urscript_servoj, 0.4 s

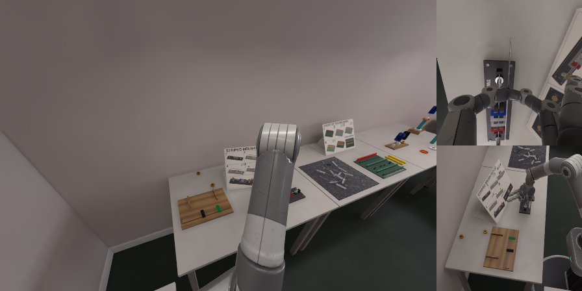R joints 42 35 -12 105 7 44 -71, 420 -425 94, 10 -1 -99, 99 -12 10, 0, tips 0 -11 157, 30 117 164, 0 4 159, -30 116 165. Torso joints 760. Camera 19 116 850, 75 -38 -55, -45 -89 0
servoj([0.7374, 0.6135, -0.2092, 1.8287, 0.1162, 0.7734, -1.2329])
rq_move(255)
set_thumb([0.000, -0.011, 0.157])
set_index([0.030, 0.117, 0.164])
set_middle([0.000, 0.004, 0.159])
set_ring([-0.030, 0.116, 0.165])
set_torso([0.760])

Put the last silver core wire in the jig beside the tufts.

servoj([0.8652, 0.7245, -0.1995, 1.6609, 0.0984, 0.8449, -1.3474])
set_thumb([0.000, -0.009, 0.157])
set_index([0.030, 0.118, 0.163])
set_middle([0.000, 0.001, 0.158])
set_ring([-0.030, 0.119, 0.162])
